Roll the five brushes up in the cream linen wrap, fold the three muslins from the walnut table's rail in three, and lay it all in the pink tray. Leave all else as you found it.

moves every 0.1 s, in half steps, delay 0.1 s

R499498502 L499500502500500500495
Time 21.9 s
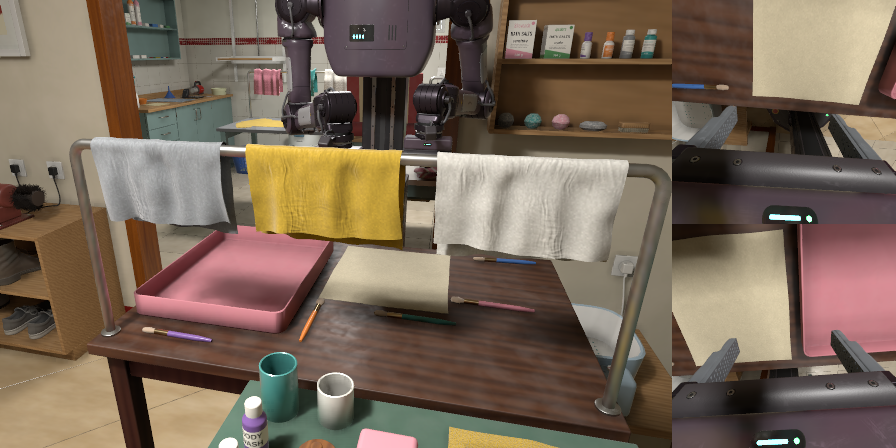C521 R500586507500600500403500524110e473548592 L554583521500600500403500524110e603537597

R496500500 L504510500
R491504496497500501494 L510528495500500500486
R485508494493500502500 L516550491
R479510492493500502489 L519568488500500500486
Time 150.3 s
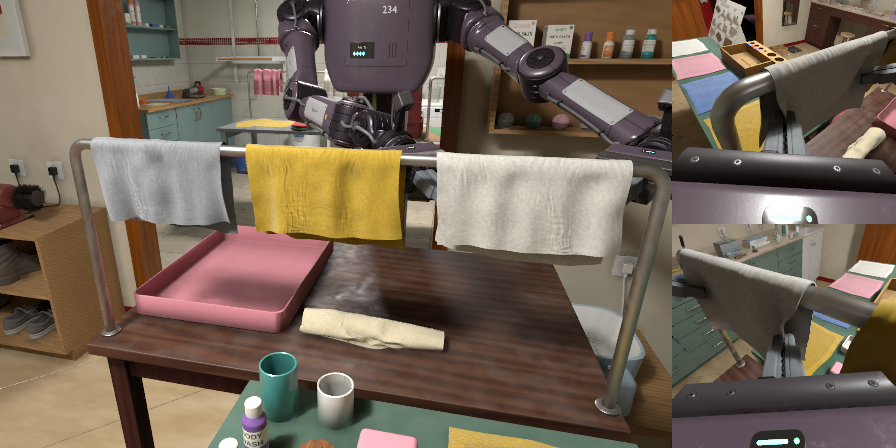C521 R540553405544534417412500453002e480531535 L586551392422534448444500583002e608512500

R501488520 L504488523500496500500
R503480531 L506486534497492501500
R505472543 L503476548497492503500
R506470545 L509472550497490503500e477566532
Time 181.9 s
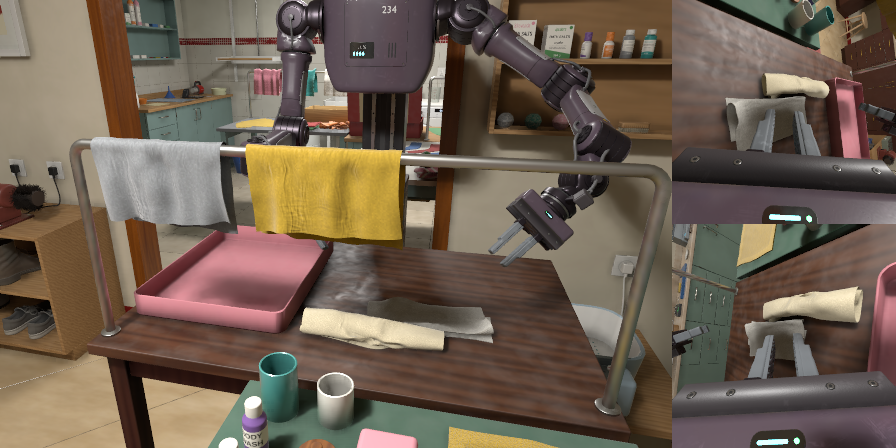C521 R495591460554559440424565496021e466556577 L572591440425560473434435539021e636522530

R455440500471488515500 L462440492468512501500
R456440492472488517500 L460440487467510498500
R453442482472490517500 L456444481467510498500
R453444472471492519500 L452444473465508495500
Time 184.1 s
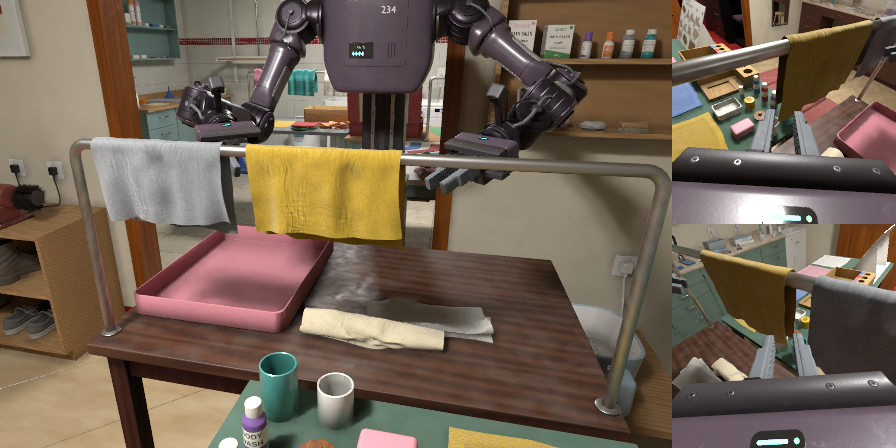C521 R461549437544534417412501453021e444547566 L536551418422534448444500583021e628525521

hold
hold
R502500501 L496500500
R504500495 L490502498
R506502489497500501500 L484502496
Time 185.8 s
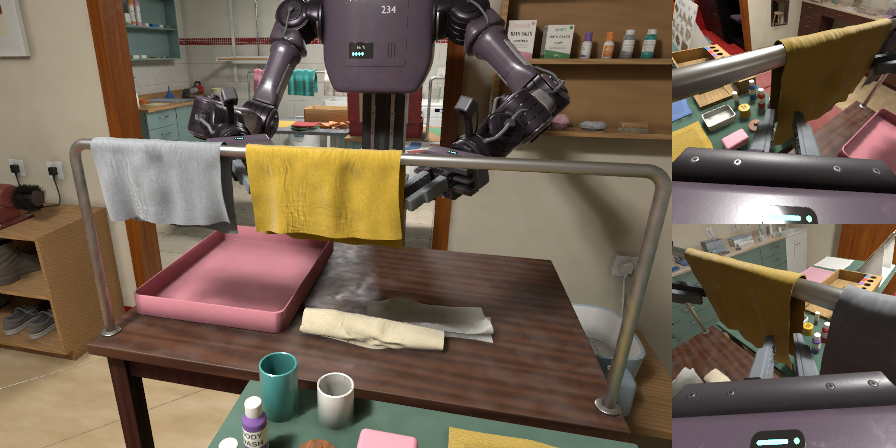C521 R469553425544534417412500453021e448544557 L521555410422534448444500583021e614527513

R512498492 L484498498
R509498493 L487498499
R506498496 L492498499
L496498500
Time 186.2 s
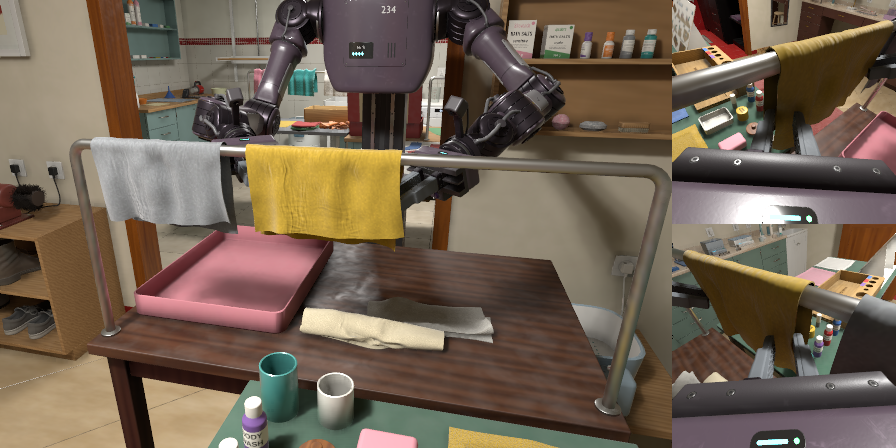C521 R471553422544534417412500453021e450543554 L518555409422534448444500583021e611528511

hold
hold
hold
hold
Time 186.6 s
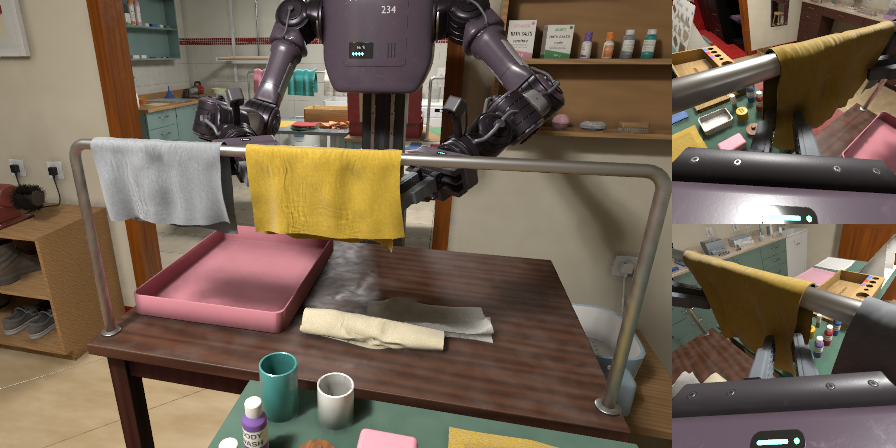C521 R472553422544534417412500453021e450543554 L518555409422534448444500583021e611528511

hold
hold
hold
hold
hold
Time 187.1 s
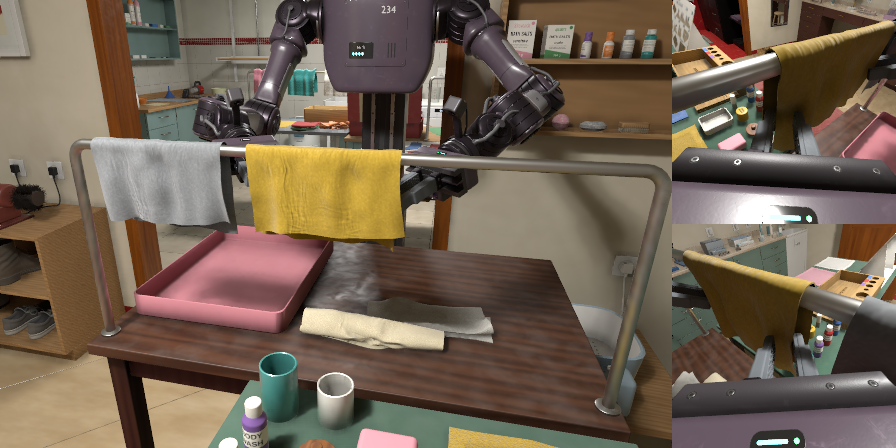C521 R472553422544534417412500453021e450543554 L518555409422534448444500583021e611528511

hold
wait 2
R500498504500500500491 L499498504498500499491
hold
hold
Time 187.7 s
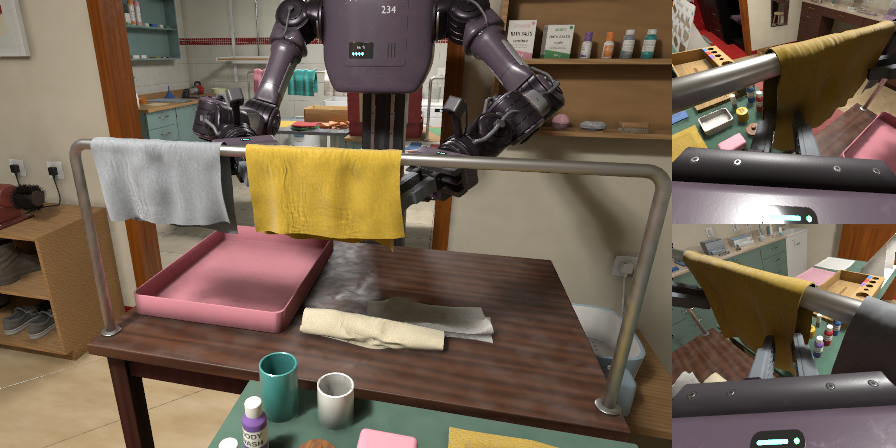C521 R472553422544534417412500453021e450543554 L517555409422534448444500583021e611528511

hold
R499498502500500500488 L501498503500500500493
L501498503500500500493
L499496502500500500494
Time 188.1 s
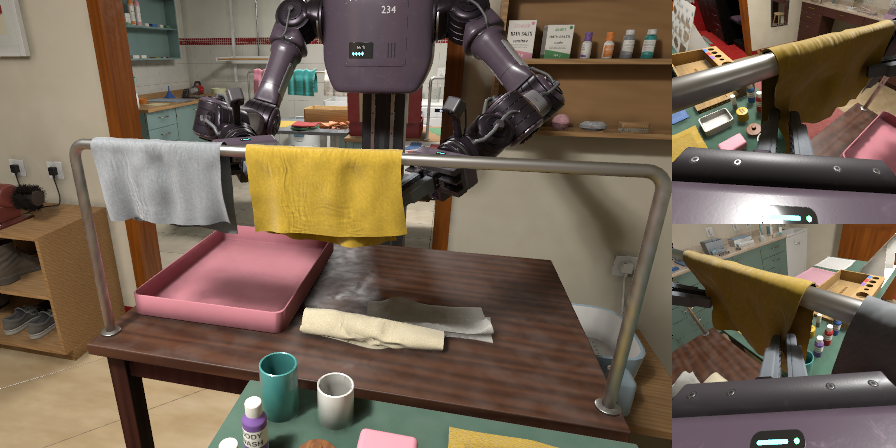C521 R472553422544534417412500453002e450543554 L518555409422534448444501583012e611528511

L499496504500500500494
L500498504500500500494
hold
hold
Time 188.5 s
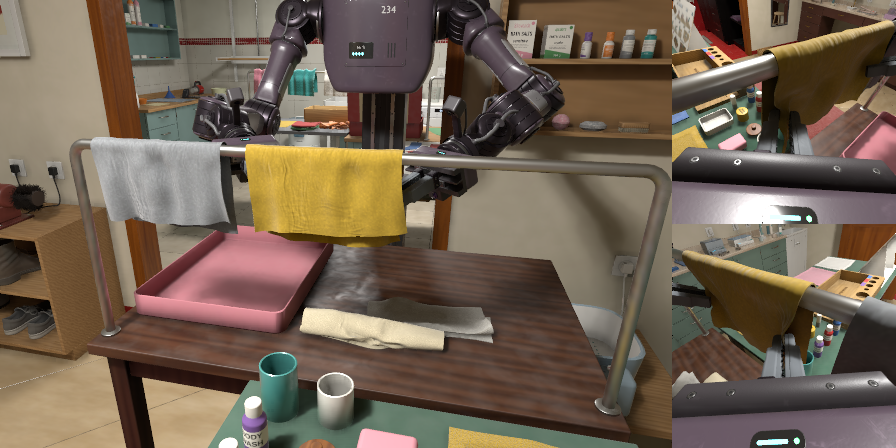C521 R472553422544534417412500453002e450543554 L518555409422534448444501583012e611528511

hold
hold
hold
hold
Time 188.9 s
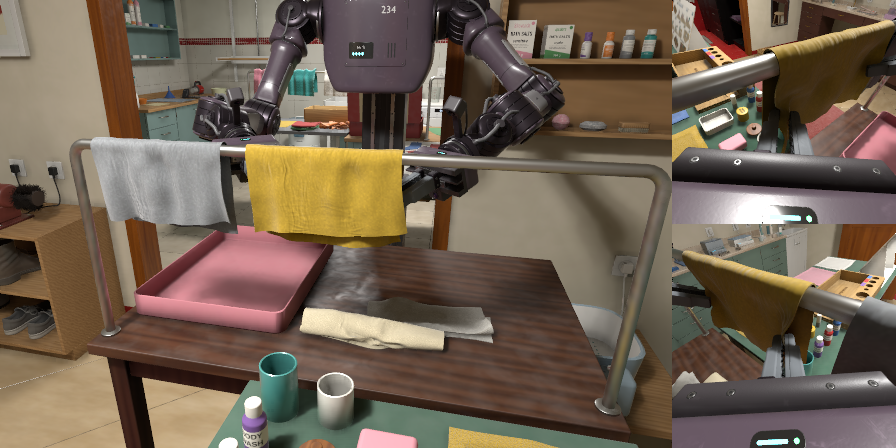C521 R472553422544534417412500453002e450543554 L518555409422534448444501583012e611528511

hold
hold
hold
L499498504500500500510
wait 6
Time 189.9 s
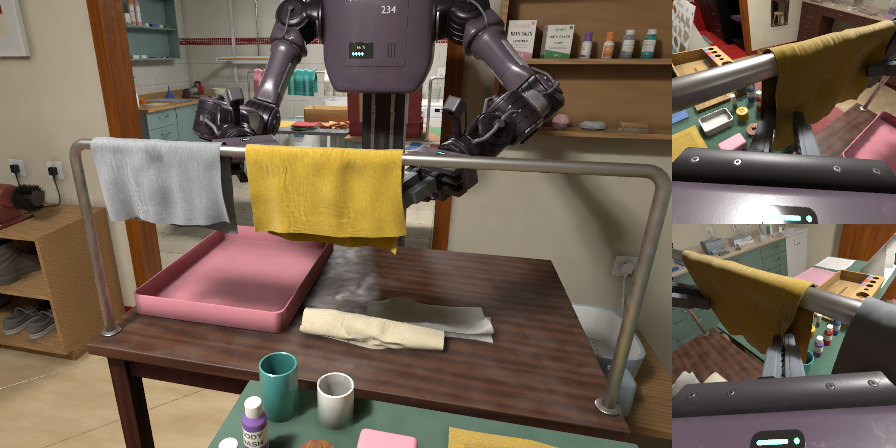C521 R472553422544534417412500453002e450543554 L518555409422534448444500583022e611528511

hold
hold
L499498504499502502500
L499498504499506502500
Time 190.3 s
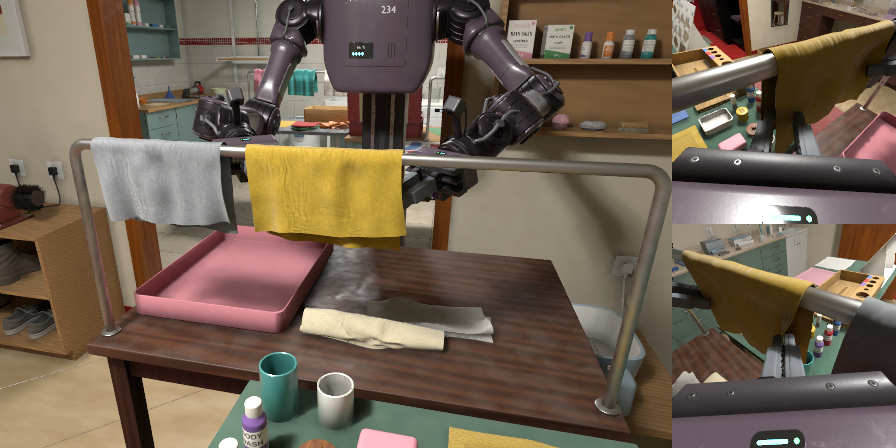C521 R472553422544534417412500453002e450543554 L518555409422534448444500583022e611528511

L500498506499512502500
L500498506499516502500
L498498506499518504500
L497496507497520503500
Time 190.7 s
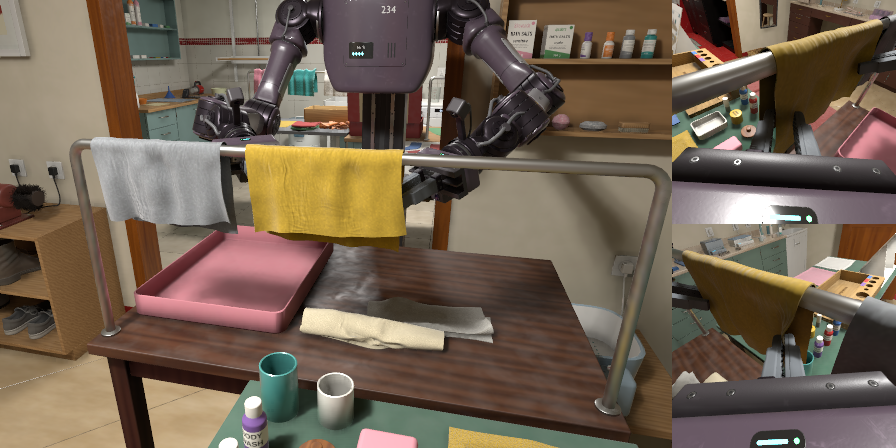C521 R472553422544534417412500453002e450543554 L517555410417533454451500587022e610526509

L496498509497518503500
L499498508499516502500
L500498506499512502500
L500496504499508502500
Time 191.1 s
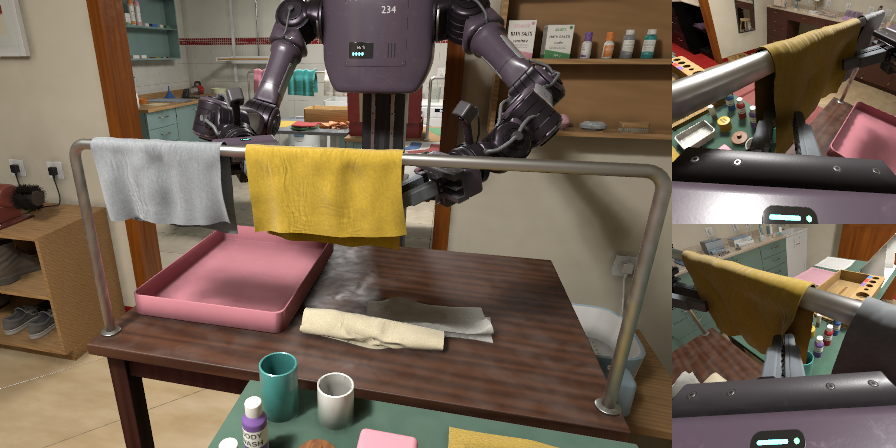C521 R472553422544534417412500453002e450543554 L517555411411530466464500593022e607522505

hold
hold
hold
hold
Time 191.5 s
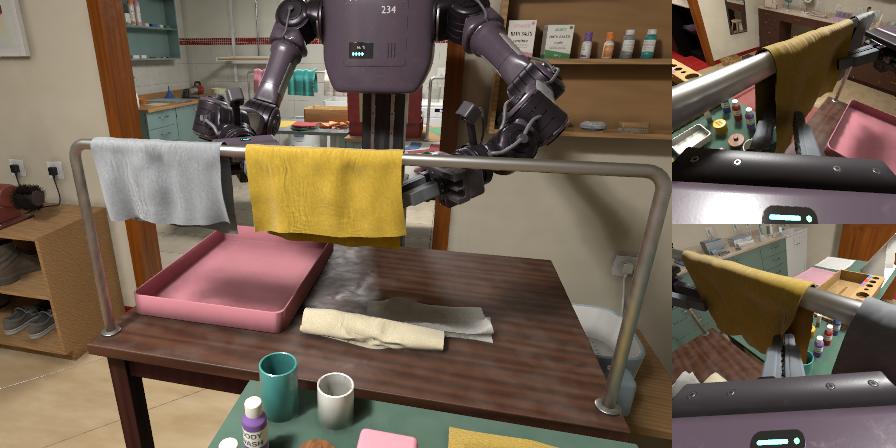C521 R472553422544534417412500453002e450543554 L517555411410529469467500595022e606521504

hold
hold
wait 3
L499498502500500500494
L500498500500500500489
